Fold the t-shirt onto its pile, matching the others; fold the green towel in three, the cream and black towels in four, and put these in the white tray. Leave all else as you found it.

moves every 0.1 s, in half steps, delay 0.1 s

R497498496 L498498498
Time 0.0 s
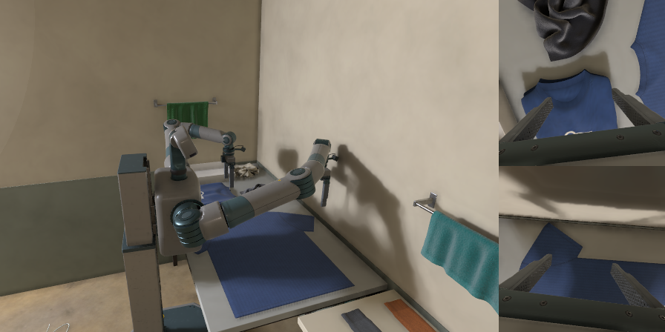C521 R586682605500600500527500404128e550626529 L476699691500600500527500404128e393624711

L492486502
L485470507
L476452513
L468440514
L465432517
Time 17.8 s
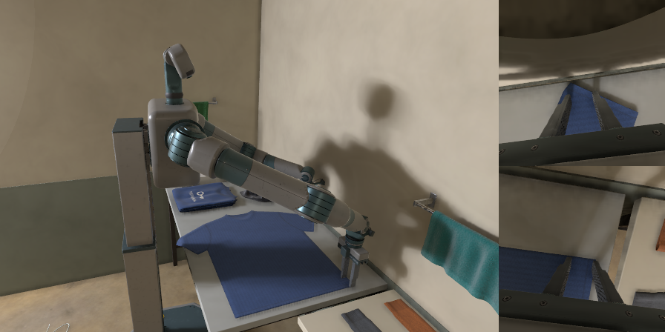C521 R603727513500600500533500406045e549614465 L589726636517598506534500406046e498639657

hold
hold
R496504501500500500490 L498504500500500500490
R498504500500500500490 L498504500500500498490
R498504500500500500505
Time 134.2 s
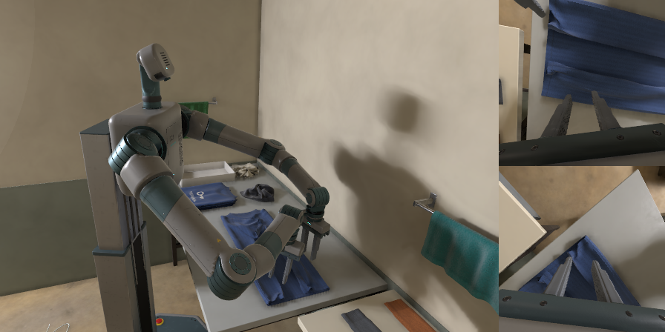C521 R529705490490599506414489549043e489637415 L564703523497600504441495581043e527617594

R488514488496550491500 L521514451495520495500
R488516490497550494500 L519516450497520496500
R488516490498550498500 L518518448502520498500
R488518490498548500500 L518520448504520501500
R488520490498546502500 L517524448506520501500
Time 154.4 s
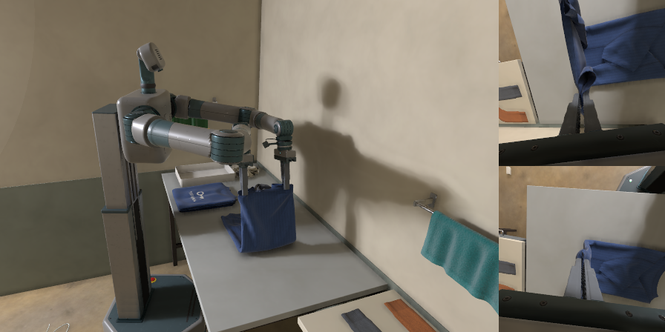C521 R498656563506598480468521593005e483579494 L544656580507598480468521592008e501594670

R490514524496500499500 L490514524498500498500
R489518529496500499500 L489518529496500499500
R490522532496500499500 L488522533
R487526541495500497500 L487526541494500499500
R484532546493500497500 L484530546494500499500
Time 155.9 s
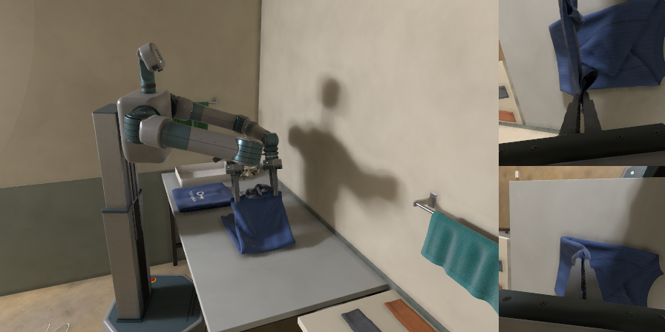C521 R489680593511594467469535589005e500597536 L536679610511594467469535588007e491614709

R471570581489500494500e502542626 L473568581489500496500
R472568579489500496500 L472568579489500496500
R473566572491498496500 L473566572489500496500
R474562568491498496500 L474564568489500496500
R476560564491500496500 L475558562489500496500
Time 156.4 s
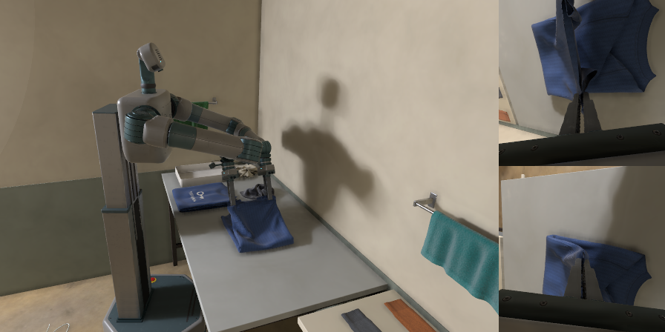C521 R484694610513590459471543585004e500605561 L530694626514590460470543586007e479622727

R477556559491500496500 L476554557491500496500
R480550553493500495500 L480550553491500498500
R480544547493500497500 L480546547493500497500
R483540538495500497500 L483540540493500497500
R484534534495500497500 L484534536
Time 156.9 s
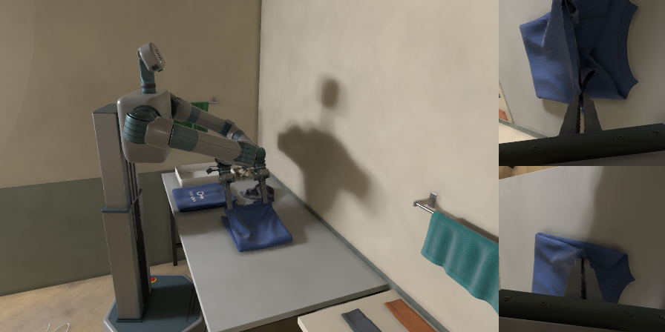C521 R480705622516587453472549582004e495615579 L526705638516587454472549582007e469628738

R487528529 L487528529496500499500
R490524524496498499500 L488524525496500499500
R491518518 L491518518
R492516514498500498500 L492514514498500498500
R494512511 L494510511498500498500
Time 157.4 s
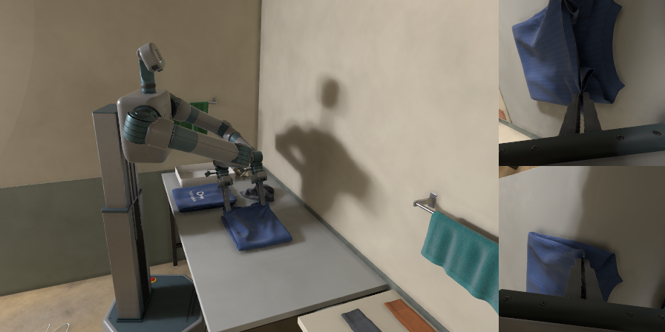C521 R478711628517585451472552580004e491620587 L524711644517585451472552581007e463630742

R494510509498500498500 L494508509
hold
L496502501
L498500498
hold
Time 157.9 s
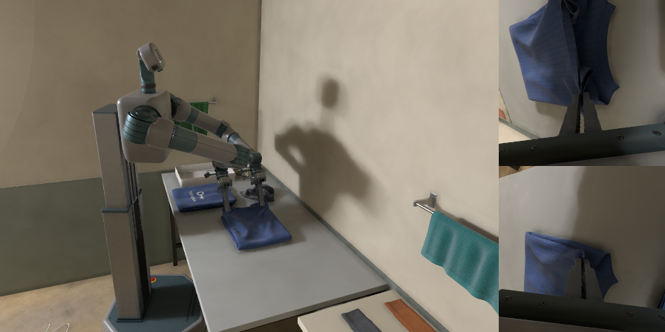C521 R477713630517585450472553580004e489621590 L523713646517585450472553580007e461631744

hold
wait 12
R498500500 L498500500
R497502505 L497502505498500498500
R494508509498500498500 L494508509496500499500
R491514516495500497500 L491514516493498497500
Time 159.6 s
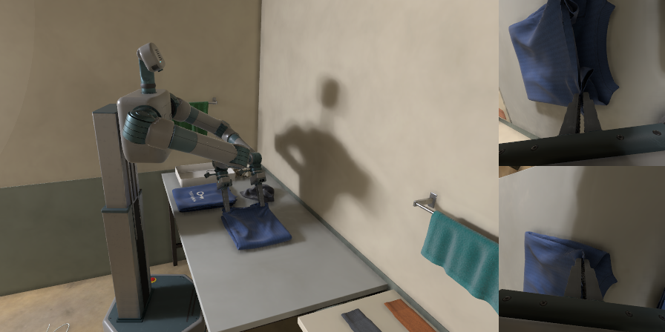C521 R477714630517585450472553580004e489622590 L523714647517584449473554580007e461631744

R490520522493500497500 L488522523493498497500
R489526527493500495500 L487526527493500497500
R489526527493500497500 L489526527493500497500
R490524522495500497500 L488524523
R491518516 L491518518496500499500
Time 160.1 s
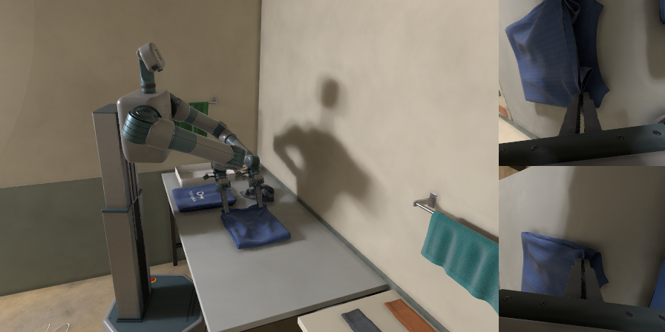C521 R475718635519582446473558577004e484625598 L521718651519582445473558577007e456632747

R494512511 L494510511
L495506505
hold
hold
L498498498
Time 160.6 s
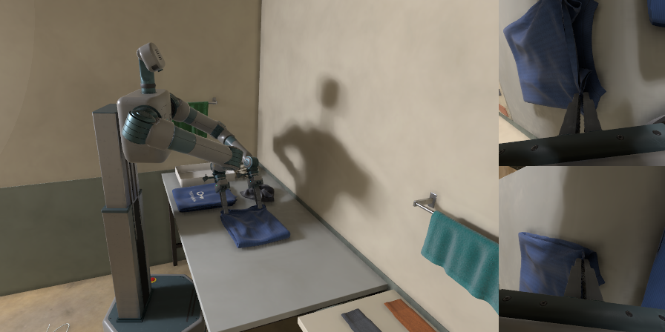C521 R474721637519581445474558577004e481627601 L521721653519581444473559576008e454633748

R498498498498500500500
hold
hold
hold
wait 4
R500498498500500500510 L498498498500500500504
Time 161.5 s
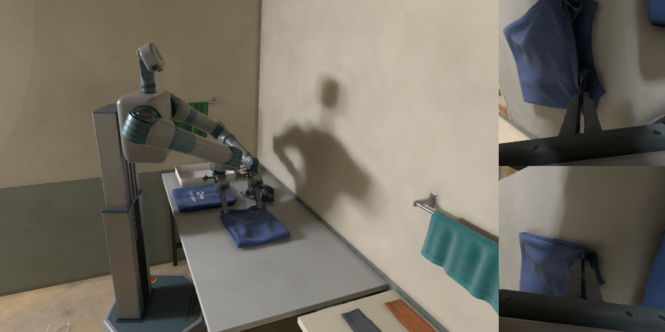C521 R474721637519581444474559576004e481627601 L521721654519581444473559576008e454633748

R498498498500500500507
hold
L498496498
hold
hold
hold
